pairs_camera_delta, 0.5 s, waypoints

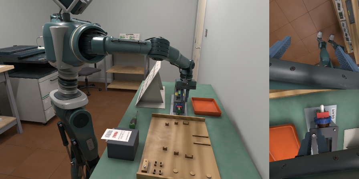R 290 59 1095, 0 94 35, -100 -3 8, 15. L -294 -286 1510, 1 94 35, 62 27 -73, 110. Base. Camera 532, -1 -94 -35

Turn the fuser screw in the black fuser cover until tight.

R: position x=+0 y=+0 z=+0 rotation rx=+0.2 ry=-64.9 rz=-24.5 | L: position x=+0 y=+0 z=+0 | base forward=+0 left=+0 turn_left=+0.0
